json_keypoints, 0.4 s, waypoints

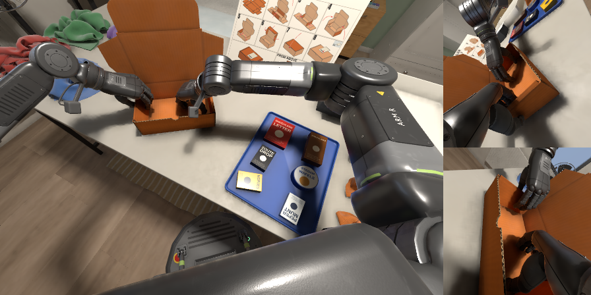R 548 -20 797, 15 -10 -98, 63 78 1, 68, tips 13 5 124, 20 89 125, 4 87 125, -13 89 122, -27 89 109. L 576 152 820, 24 -2 -97, 3 100 -1, 13, tips 15 -35 124, 22 -63 125, 4 -62 125, -12 -62 122, -28 -60 109. Base. Camera 142 -16 1246, 46 -14 -88, -22 -97 4
{"right": {"points": [530.0, -8.2, 915.3, 520.0, -54.7, 796.6, 575.3, 14.0, 797.8], "thumb": [13.2, 4.9, 124.0], "index": [20.3, 88.7, 124.7], "middle": [3.8, 87.4, 125.3], "ring": [-12.6, 89.0, 121.6], "little": [-27.3, 88.9, 109.3]}, "left": {"points": [547.2, 154.0, 937.0, 576.3, 168.3, 820.2, 575.5, 135.2, 820.7], "thumb": [14.5, -34.5, 123.6], "index": [21.5, -62.9, 125.2], "middle": [4.0, -62.2, 125.0], "ring": [-12.3, -61.9, 121.7], "little": [-28.0, -59.6, 109.4]}, "base": [0.0, 0.0, 0.000]}

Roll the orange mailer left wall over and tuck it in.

{"right": {"points": [530.1, -10.6, 902.3, 519.4, -57.5, 784.1, 573.9, 10.0, 784.2], "thumb": [14.6, 6.5, 124.8], "index": [21.4, 87.3, 125.9], "middle": [3.8, 87.6, 125.3], "little": [-27.5, 90.3, 108.5]}, "left": {"points": [548.1, 155.1, 936.3, 577.0, 162.9, 819.7, 576.5, 142.9, 820.0], "thumb": [17.6, -60.8, 112.7], "index": [19.9, -47.8, 120.2], "middle": [4.6, -50.6, 120.0], "ring": [-12.3, -58.4, 120.7], "little": [-28.0, -59.4, 109.4]}, "base": [0.0, 0.1, 0.000]}
